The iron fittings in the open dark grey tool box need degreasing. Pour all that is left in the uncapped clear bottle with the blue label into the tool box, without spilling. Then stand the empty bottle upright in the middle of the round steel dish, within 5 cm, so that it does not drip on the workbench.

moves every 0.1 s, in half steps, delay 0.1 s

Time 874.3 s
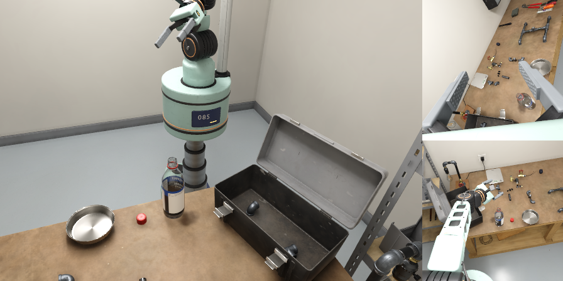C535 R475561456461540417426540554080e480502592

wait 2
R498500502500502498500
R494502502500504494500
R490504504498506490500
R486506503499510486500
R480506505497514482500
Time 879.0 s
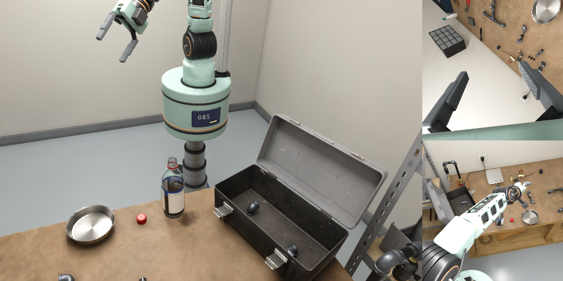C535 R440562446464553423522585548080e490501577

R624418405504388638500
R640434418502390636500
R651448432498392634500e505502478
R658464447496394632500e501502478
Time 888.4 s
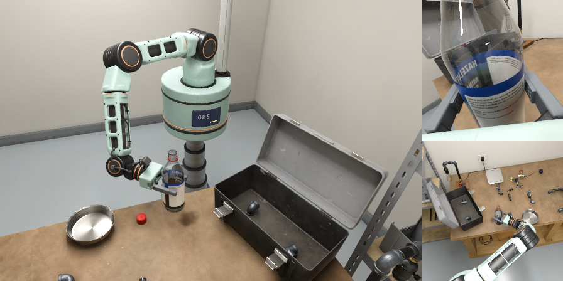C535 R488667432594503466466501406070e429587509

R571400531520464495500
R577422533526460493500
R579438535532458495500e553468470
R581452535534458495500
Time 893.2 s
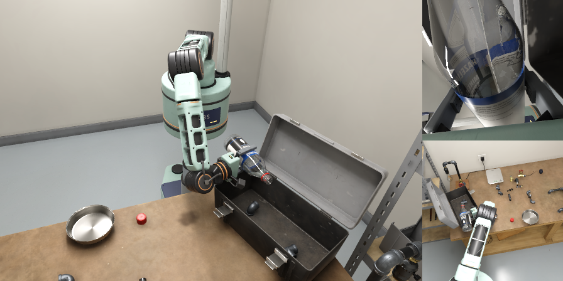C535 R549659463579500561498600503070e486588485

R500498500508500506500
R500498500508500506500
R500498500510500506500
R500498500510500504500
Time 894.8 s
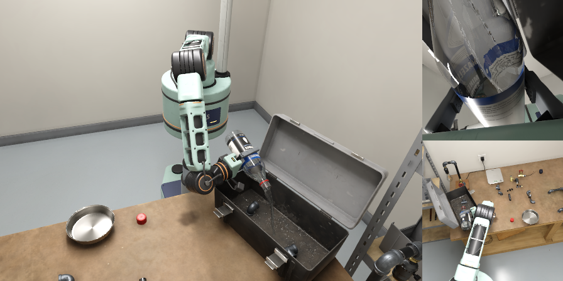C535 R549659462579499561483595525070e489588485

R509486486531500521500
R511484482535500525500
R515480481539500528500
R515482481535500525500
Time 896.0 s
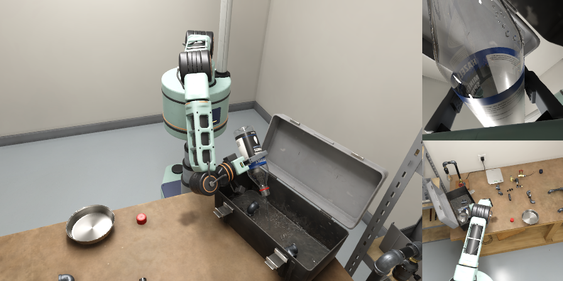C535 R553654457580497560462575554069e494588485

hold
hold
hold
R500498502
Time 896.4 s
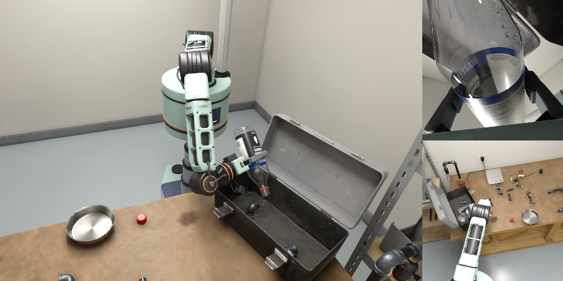C535 R553654457580497560462575554069e494588485

hold
hold
hold
hold
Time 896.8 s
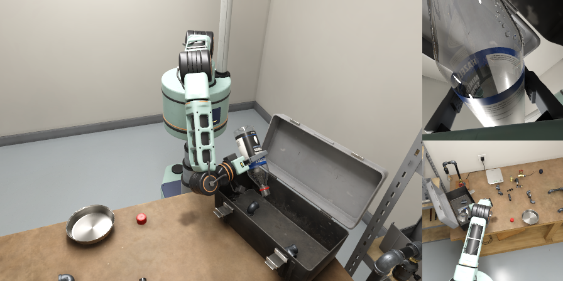C535 R553654457580497560462575554069e494588485

hold
hold
hold
hold
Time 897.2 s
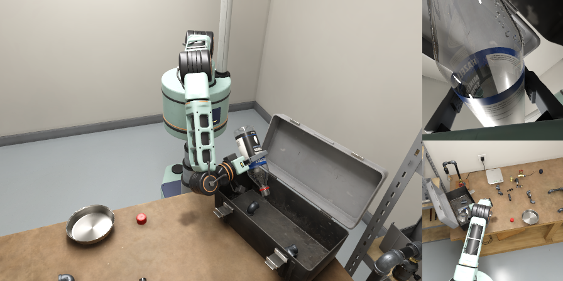C535 R553654457580497560462575554069e494588485

hold
hold
hold
hold
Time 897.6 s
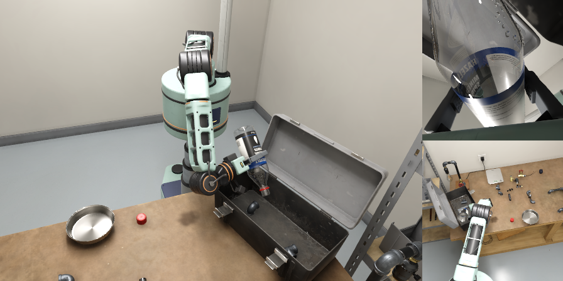C535 R553654457580497560462575554069e494588485

hold
hold
hold
hold
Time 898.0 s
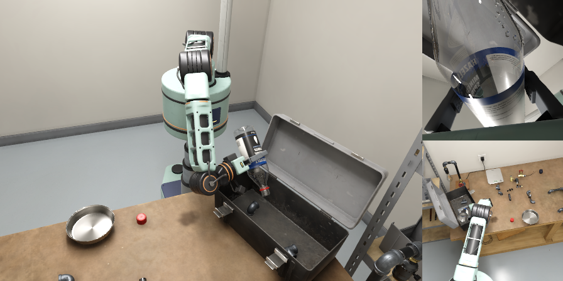C535 R553654457580497560462575554069e494588485

hold
hold
hold
hold
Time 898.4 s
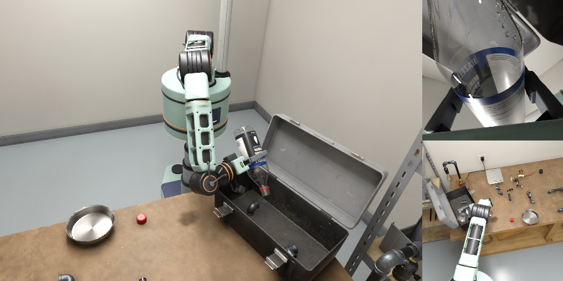C535 R553654457580497560462575554069e494588485

hold
hold
hold
hold
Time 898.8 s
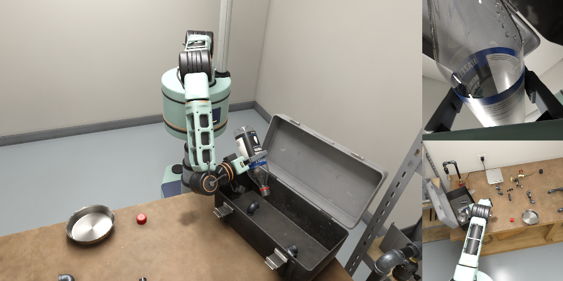C535 R553654457580497560462575554069e494588485

hold
hold
hold
hold
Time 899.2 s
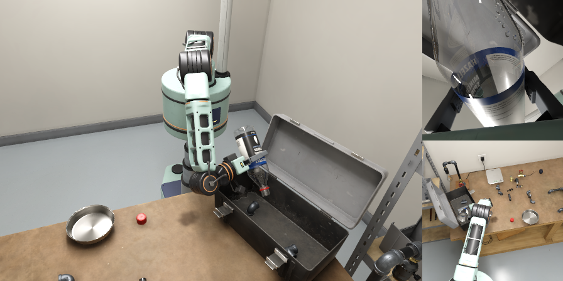C535 R553654457580497560462575554069e494588485

hold
R500498500483502487500
R500498500463502472500
R498498500438502453500
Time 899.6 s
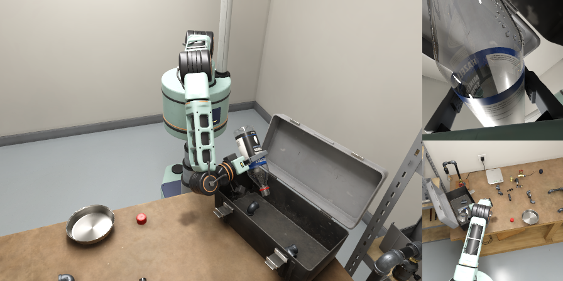C535 R553654457580497560464578551069e493588485

R498500502420502441500
R498500502413502434500e466506501
R500498500413504434500
R500498500420502441500
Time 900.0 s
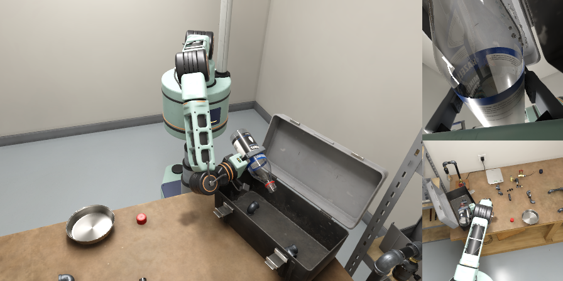C535 R553654457580498560486597522069e491589485

R496498500430504449500
R486494495442506460500
R468490489449510468500
R443486480455516474500
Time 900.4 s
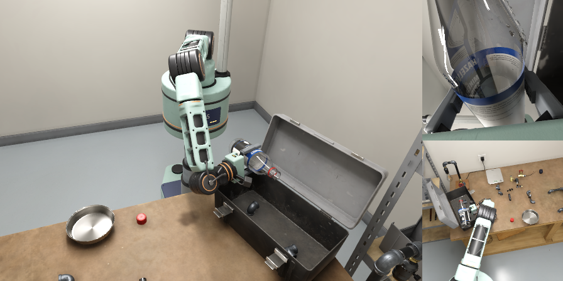C535 R552654456581498559517596480069e485588485

R423486471459524480500
R403490464463532484500
R392492457467538487500
R384498455468540491500
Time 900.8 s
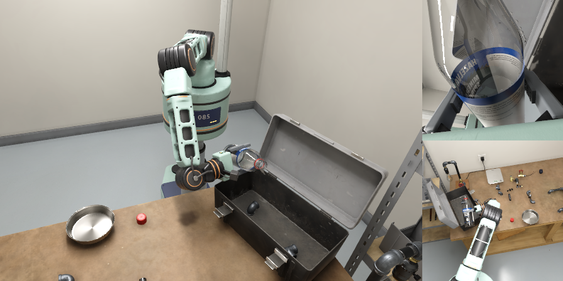C535 R541652452587501549523587457069e474584488

R380502453470542493500
R376504451472544495500e402486534
R374506449472546497500e402488538
R370506448472546499500
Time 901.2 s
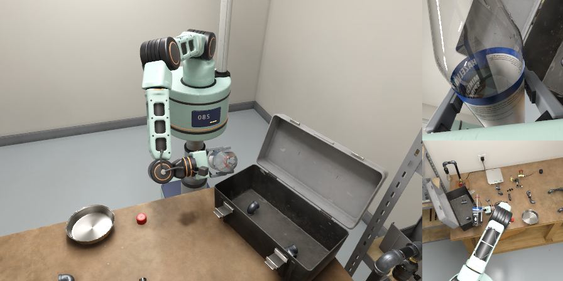C535 R523653445596503528515578440069e459581492

R368506448474546501500
R368506448474546503500
R366506448476546505500
R364508448476546505500
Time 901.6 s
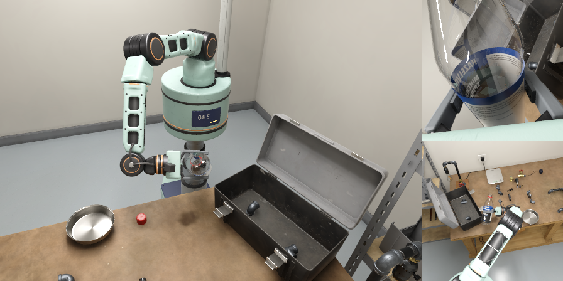C535 R503654437600506504499569428069e447580498

R364510446476548507500
R364510446476548509500
R362512446478548511500
R362512448478548511500e438510541
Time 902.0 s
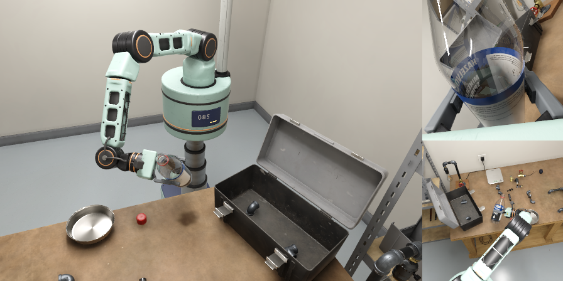C535 R486655430598508482481560423069e439580503

R362514450477548513500e440512542
R362514450479546513500e444518540
R362514450479546515500
R362516450481546517500
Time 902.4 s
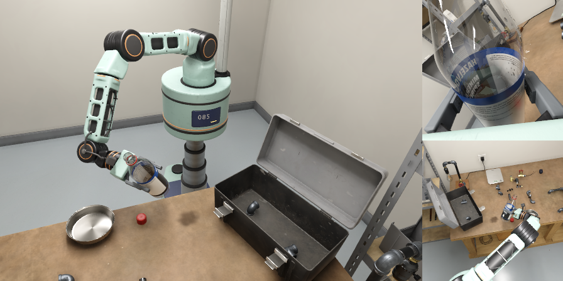C535 R462657421589510455456548424069e429583510

R364516452481546521500
R364516454481546523500
R368516456481544525500
R372516459481542527500
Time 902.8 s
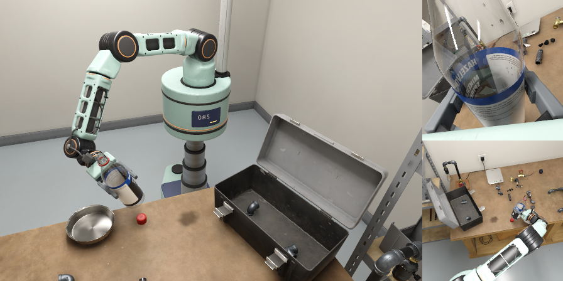C535 R442660414574513434435535433069e423585514

R380516461481540529500
R395514468483534531500
R415510472483528531500e481510519
R443508482487520529500e485504513
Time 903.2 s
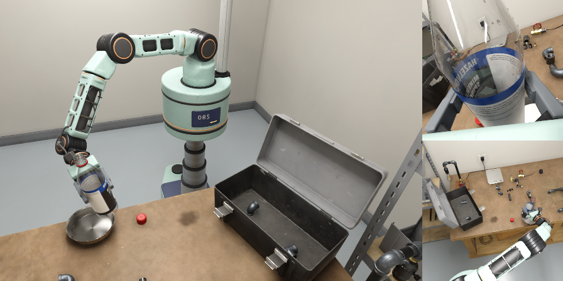C535 R426662408559515421420520444069e421587516

R464504488489514524500e490500510
hold
hold
hold
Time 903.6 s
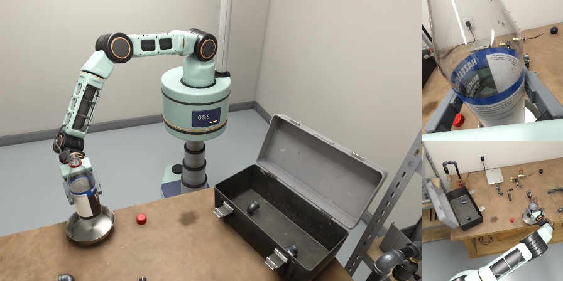C535 R418663406549518415413505451069e419587518

hold
hold
hold
hold
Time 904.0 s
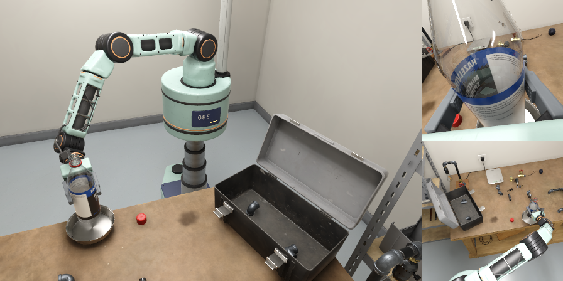C535 R418663406549518415413504451069e419587518

hold
hold
hold
hold
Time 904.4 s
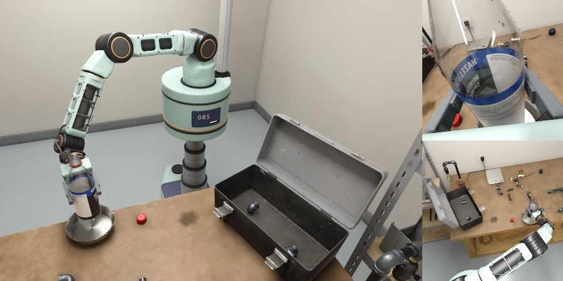C535 R418663406549518415413504451069e419587518

hold
hold
hold
hold
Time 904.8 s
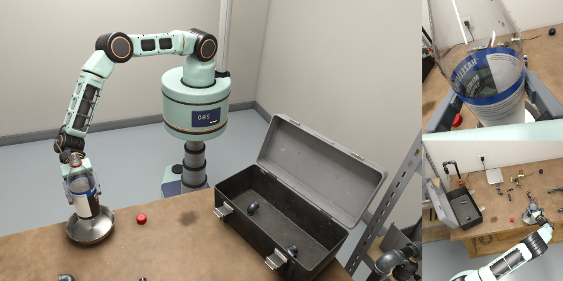C535 R418663406549518415413504451069e419587518

hold
hold
hold
hold
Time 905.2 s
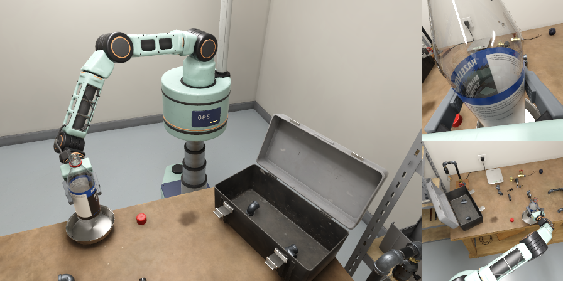C535 R418663406549518415413504451069e419587518

hold
hold
hold
hold
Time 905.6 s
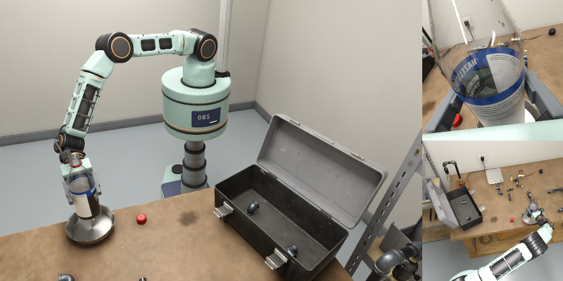C535 R418663406549518415413504451069e419587518

hold
hold
hold
hold
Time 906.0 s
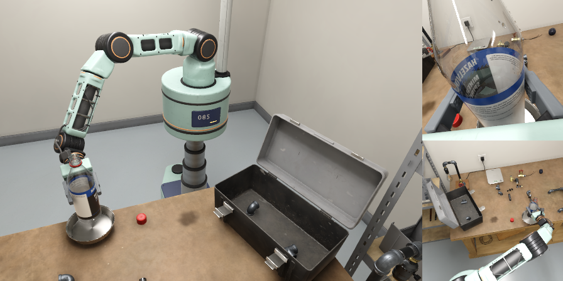C535 R418663406549518415413504451069e419587518

hold
hold
hold
hold
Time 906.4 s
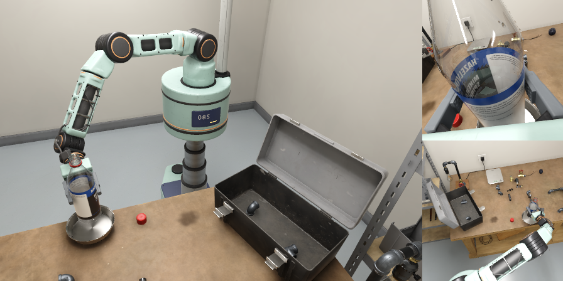C535 R418663406549518415413504451069e419587518

hold
hold
hold
hold
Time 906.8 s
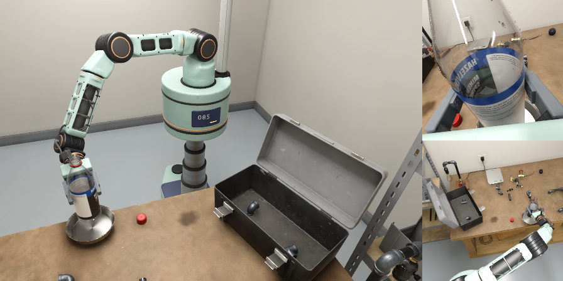C535 R418663406549518415413504451069e419587518

hold
hold
hold
hold
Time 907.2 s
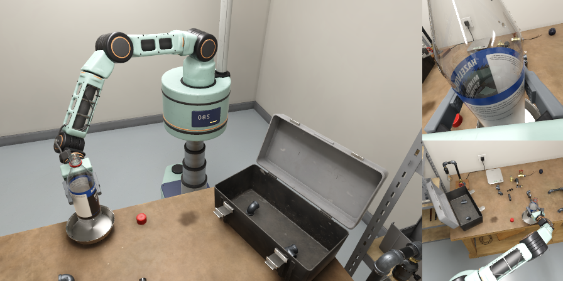C535 R418663406549518415413504451069e419587518

hold
hold
hold
hold
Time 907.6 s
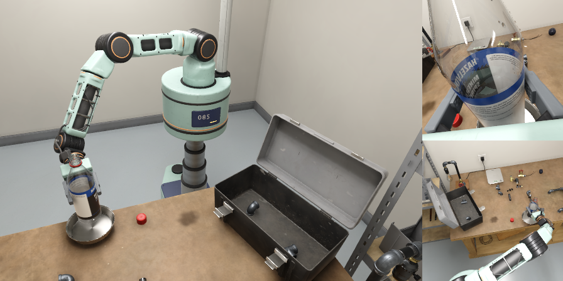C535 R418663406549518415413504451069e419587518

hold
hold
hold
hold
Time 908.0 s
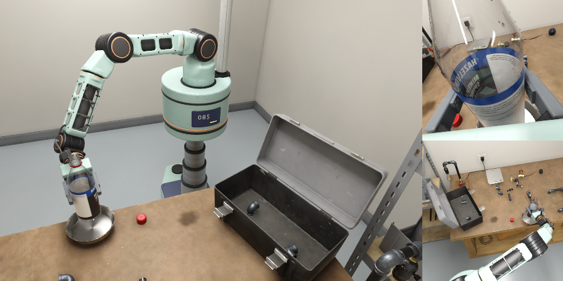C535 R418663406549518415413504451069e419587518

hold
hold
hold
hold
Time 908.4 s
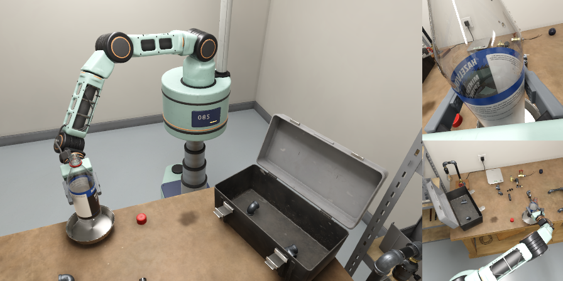C535 R418663406549518415413504451069e419587518

hold
hold
hold
hold
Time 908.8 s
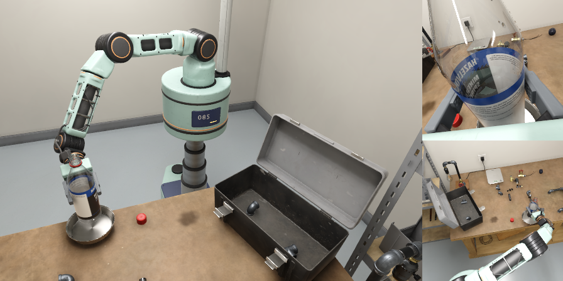C535 R418663406549518415413504451069e419587518

hold
hold
hold
hold
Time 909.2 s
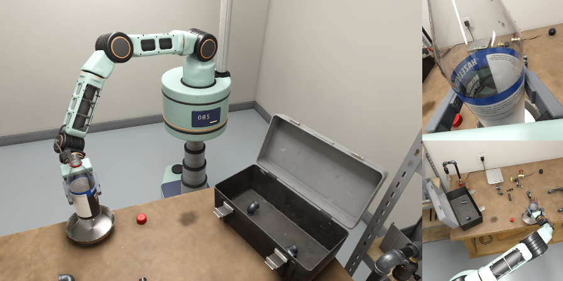C535 R418663406549518415413504451069e419587518

hold
hold
hold
hold
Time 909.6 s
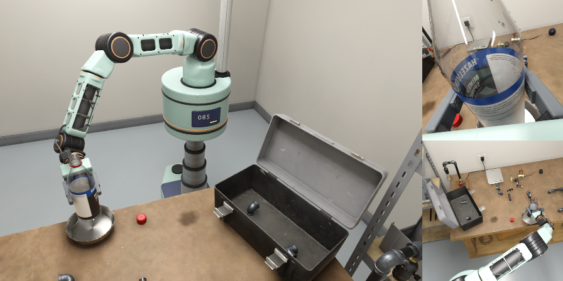C535 R418663406549518415413504451069e419587518

hold
hold
hold
hold
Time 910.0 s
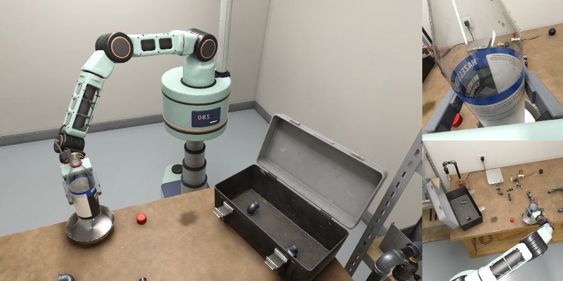C535 R418663406549518415413504451069e419587518

hold
hold
hold
hold
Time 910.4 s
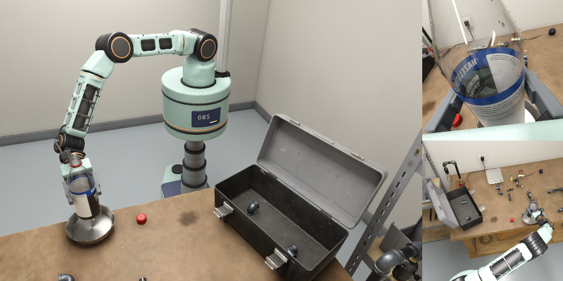C535 R418663406549518415413504451069e419587518

R502508500
R502518498500498500500
R502536498
R502548496
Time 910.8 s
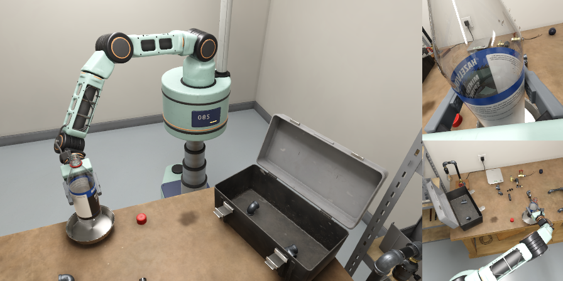C535 R418664406549518415413504451069e419588518

R500552498
R500552500
R500544500
R500538502
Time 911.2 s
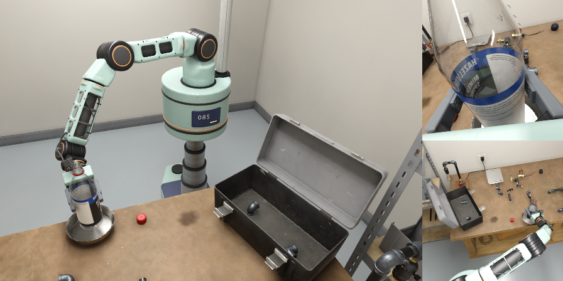C535 R418671405550518415414504450069e420595516

R500526500
R500518502
R500508500
hold
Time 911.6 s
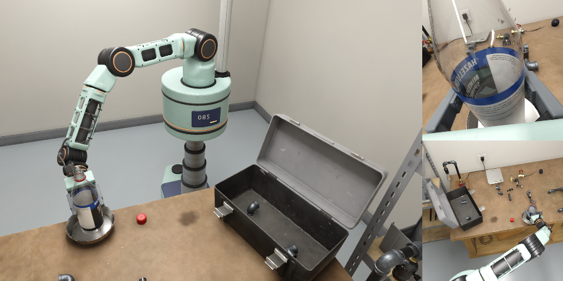C535 R418676405550518415413504450069e420600516

hold
hold
hold
R500502500498500500511
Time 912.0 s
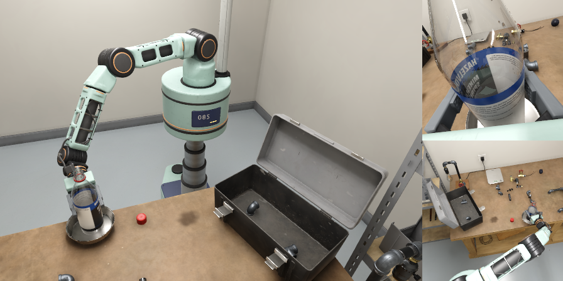C535 R418677405550518415413504450069e420600516

hold
hold
R500502500500500500500
hold
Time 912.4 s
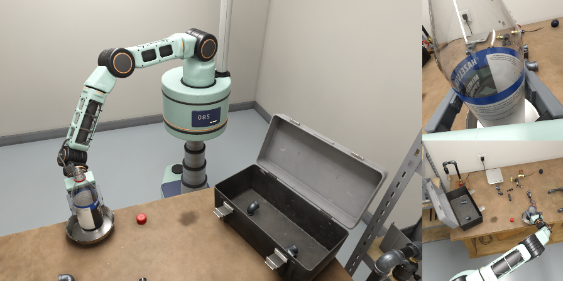C535 R418677405550517415413504450080e420601516

hold
R500498506
R493496514
R485494529
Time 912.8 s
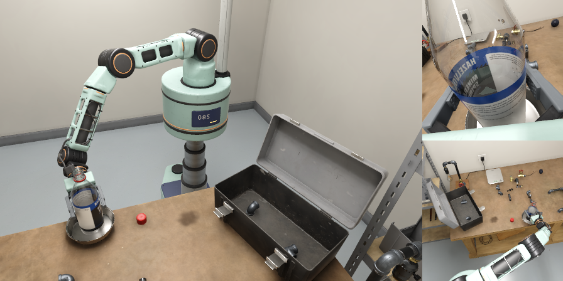C535 R418677405550517415413504450080e420600516

R472490547
R463486563
R457480572e464466543
R453474580e464456551
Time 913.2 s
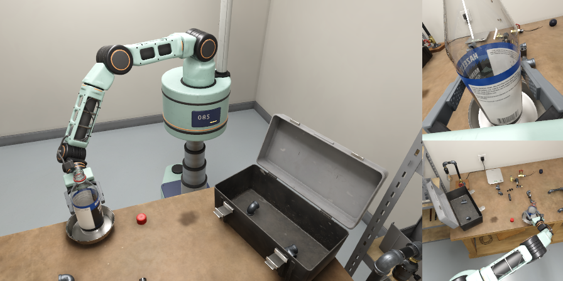C535 R414676412550517415413504450080e416596520

R446462592e462446558
R444452598e464440559
R446446596e468438559
R455448582
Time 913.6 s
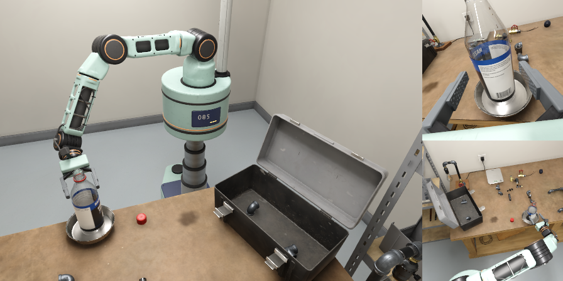C535 R406670425550517415413504450080e411587529

R465456561
R478468539
R487482521
R494490510
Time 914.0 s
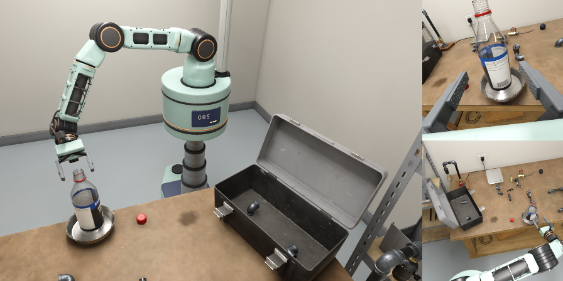C535 R401664434550517415413504450080e409582534

hold
hold
hold
hold
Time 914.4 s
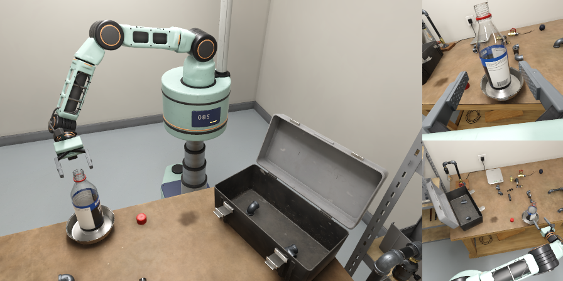C535 R400663435550517415413504450080e409581534

hold
hold
hold
hold
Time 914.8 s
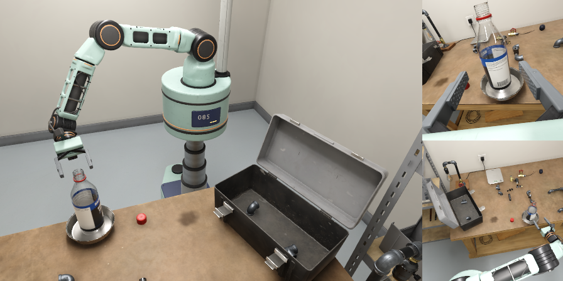C535 R400663435550517415413504450080e409581534

hold
hold
hold
hold
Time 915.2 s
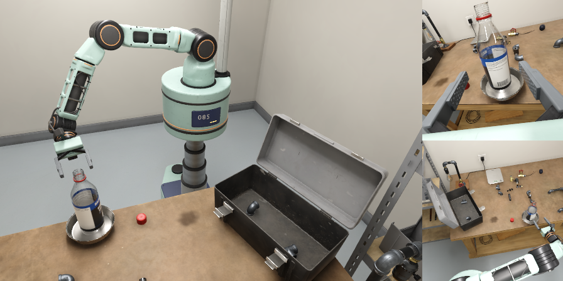C535 R400663435550517415413504450080e409581534

hold
hold
hold
hold
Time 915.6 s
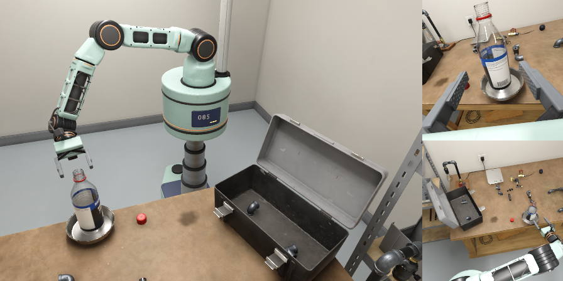C535 R400663435550517415413504450080e409581534

hold
hold
hold
hold
